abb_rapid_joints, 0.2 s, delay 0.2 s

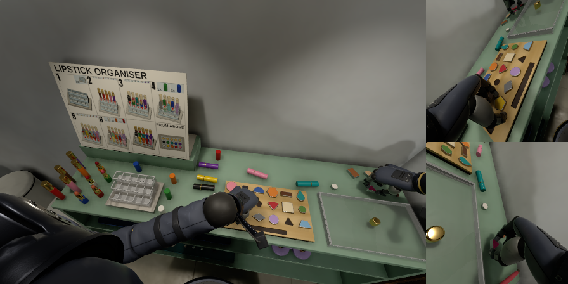R joints 56 47 -66 61 102 -49 -74, 639 -337 34, 21 -10 -97, 42 91 0, 7, tips 15 32 124, 16 64 125, 6 43 68, -10 40 60, -21 40 54. L joints 4 19 -46 126 -2 -83 32, 375 39 30, -1 0 -100, -95 33 1, 24, tips 15 -20 124, 15 -74 125, 6 -44 74, -10 -40 66, -22 -39 59. Torso joints 752. Base. Camera 121 32 641, 60 27 -75, 41 -91 0
T_ROB_R: MoveAbsJ [55.7,47.4,-66.5,60.6,102.2,-48.6,-74.0], vmax, fine, tool0;
T_ROB_R: g_MoveTo 7.1;
T_ROB_R: Set_thumb [14.9,31.6,124.4];
T_ROB_R: Set_index [15.5,64.0,125.5];
T_ROB_R: Set_middle [6.3,43.4,68.1];
T_ROB_R: Set_ring [-9.8,39.9,60.1];
T_ROB_R: Set_little [-21.0,39.8,54.4];
T_ROB_L: MoveAbsJ [3.8,19.2,-45.5,126.1,-2.2,-82.6,31.9], vmax, fine, tool0;
T_ROB_L: g_MoveTo 23.8;
T_ROB_L: Set_thumb [15.5,-20.0,124.4];
T_ROB_L: Set_index [14.9,-73.9,125.3];
T_ROB_L: Set_middle [5.8,-43.7,73.8];
T_ROB_L: Set_ring [-10.0,-39.9,66.1];
T_ROB_L: Set_little [-21.6,-39.3,59.3];
Set_torso [752.2];
Set_base [0.0,0.0,0.0];

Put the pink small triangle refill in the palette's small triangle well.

T_ROB_R: MoveAbsJ [52.7,54.9,-70.3,85.0,91.4,-42.0,-55.0], vmax, fine, tool0;
T_ROB_R: g_MoveTo 0.0;
T_ROB_R: Set_thumb [16.1,38.1,122.9];
T_ROB_R: Set_index [16.4,56.8,123.7];
T_ROB_R: Set_middle [6.3,43.4,65.5];
T_ROB_R: Set_ring [-9.9,40.4,58.8];
T_ROB_R: Set_little [-20.9,40.3,53.4];
T_ROB_L: MoveAbsJ [3.8,19.1,-45.5,126.0,-2.1,-82.6,31.8], vmax, fine, tool0;
T_ROB_L: g_MoveTo 24.2;
T_ROB_L: Set_thumb [15.6,-19.9,124.4];
T_ROB_L: Set_index [14.9,-74.5,125.5];
T_ROB_L: Set_middle [6.2,-43.8,73.7];
T_ROB_L: Set_little [-21.4,-39.4,59.3];
